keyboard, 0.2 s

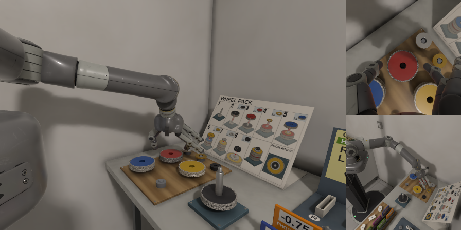R -6 304 780, 6 90 44, 99 -2 -10, 108, tips 0 -67 176, 30 125 157, 0 65 178, -30 124 157. Base. Camera 374, 0 21 98, 100 -1 0

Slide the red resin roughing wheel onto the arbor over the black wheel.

> f12 s1
